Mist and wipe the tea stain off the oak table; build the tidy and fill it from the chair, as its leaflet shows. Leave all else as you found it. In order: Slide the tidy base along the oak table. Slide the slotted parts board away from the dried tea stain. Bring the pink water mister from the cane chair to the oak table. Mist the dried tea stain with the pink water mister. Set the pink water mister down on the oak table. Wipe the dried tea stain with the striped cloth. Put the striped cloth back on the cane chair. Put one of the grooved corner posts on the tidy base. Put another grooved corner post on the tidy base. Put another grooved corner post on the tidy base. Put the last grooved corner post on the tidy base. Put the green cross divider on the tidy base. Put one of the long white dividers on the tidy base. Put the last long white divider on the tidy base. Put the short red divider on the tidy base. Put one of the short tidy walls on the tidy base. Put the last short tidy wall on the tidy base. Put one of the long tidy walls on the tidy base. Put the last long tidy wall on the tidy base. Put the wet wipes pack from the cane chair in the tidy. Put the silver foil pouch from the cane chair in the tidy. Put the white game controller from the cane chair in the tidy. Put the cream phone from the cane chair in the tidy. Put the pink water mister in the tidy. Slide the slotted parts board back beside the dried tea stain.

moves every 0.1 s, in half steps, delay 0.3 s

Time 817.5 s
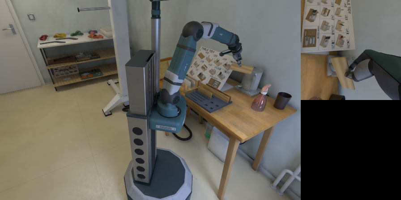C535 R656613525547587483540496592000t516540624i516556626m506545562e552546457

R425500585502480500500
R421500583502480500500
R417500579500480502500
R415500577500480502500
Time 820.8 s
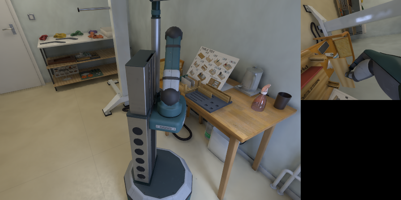C535 R553648606550579535450493587000t515540624i516556626m506545562e534557491

hold
hold
hold
R500498502
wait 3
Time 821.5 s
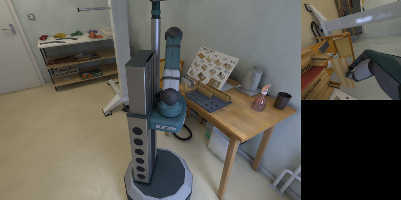C535 R553648606550579535450494586000t515540624i516556626m506545562e534557492

R502504500
R502506500502500500500
R502510500
R502510498
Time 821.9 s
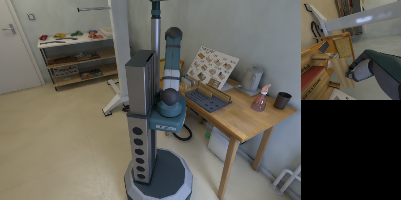C535 R553648607550579535450494586000t515540624i516556626m506545562e534558492

R500508498
R498506498
R498506500
R498506500
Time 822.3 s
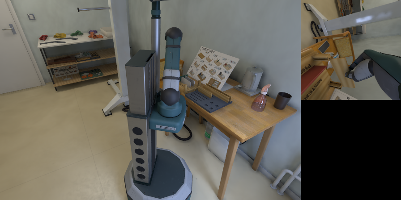C535 R553650607551579536450493586000t515540624i516556626m506545562e534558493

R498510500
R500514498
R500510498
hold
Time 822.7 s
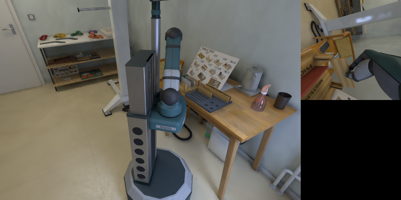C535 R553651607551579536450493586000t515540624i516556626m506545562e534559493

hold
hold
R502516500
R504530500
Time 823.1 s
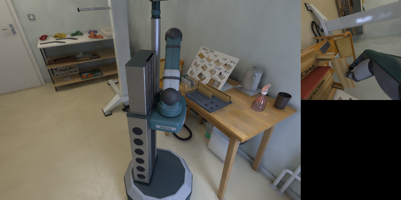C535 R552653606551579536450493586000t515540624i516556626m506545562e534559494

R504540500
R504538500t502509497i502488495
R504538500500502500500
R504536500
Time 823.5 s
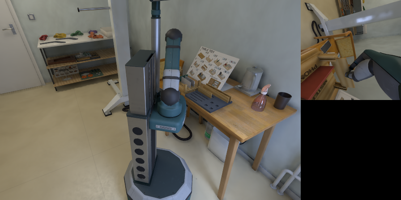C535 R553657607551579536450493586000t515540624i516556626m506545562e535560495

R502522500
hold
hold
R500500500500500500500t501507498i501491497
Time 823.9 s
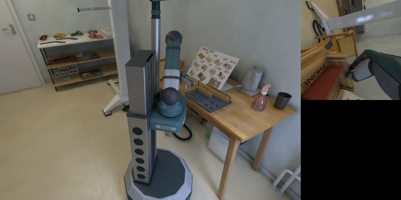C535 R554665607551579535451493587000t515539624i516555626m506545562e535564500

Rt500502499i500497499
Rt500499500i500501500
Rt500497500i500503500
Rt500496500i499505500
hold
Rt500497500m500500502
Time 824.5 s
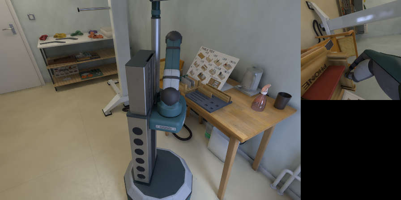C535 R554665607551579535451493587000t515538624i516556626m506545562e535564500

Ri500501500m500497504
Rm500500506
Rm500498505
Rm500500506
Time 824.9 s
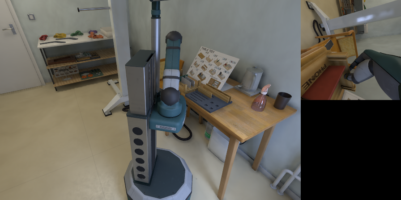C535 R554665607551579535451493587004t515534624i515561626m506544564e535564500

Rm500500505
Rm500501504
R500498498m500500502
R500482498m500500502
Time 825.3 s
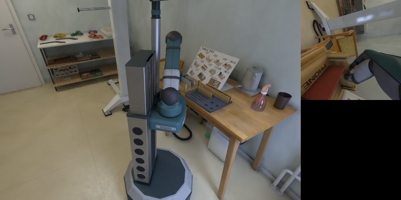C535 R554665607551579535451493587003t515534624i516561626m507543571e535564500

R500464500
R498444500
R500438500
R500456500
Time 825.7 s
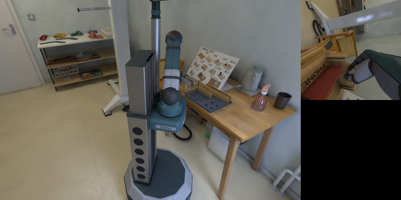C535 R554663607551579535451493587004t515534624i516561626m507543574e535564499

hold
hold
hold
hold
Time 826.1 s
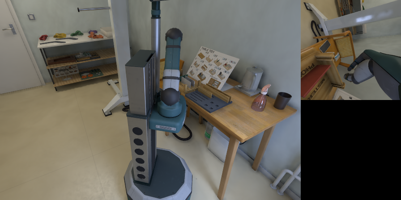C535 R554653607551579535451493587004t515534624i516561626m507543574e535559494

Rt500495501i500506501m499500504
Rt500481503i500520503m499505523
Rt500466501i503530501m497528543
Rt500462498i506535498m498549545
Rt500471496i506526496m500555527
